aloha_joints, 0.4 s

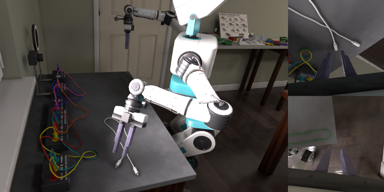R joints 117 43 -109 73 -72 96 9, 539 -317 922, 0 -1 -100, 32 -95 1, 30. L joints 107 121 -108 133 -127 95 -89, 231 590 779, 8 46 -88, -99 16 0, 30. Torso joints 215. Base. Camera 22 1183 1370, 20 -86 -47, -96 -27 9
[1.864, 2.114, -1.877, 2.317, -2.208, 1.651, -1.547, 0.23, 2.042, 0.745, -1.897, 1.272, -1.255, 1.682, 0.162, 0.23, 0.215, 0.000, 0.000, 0.000]

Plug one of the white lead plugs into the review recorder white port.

[1.834, 2.092, -1.988, 2.278, -2.279, 1.568, -1.450, 0.23, 2.046, 0.743, -1.896, 1.269, -1.253, 1.686, 0.161, 0.23, 0.213, 0.000, 0.000, 0.000]
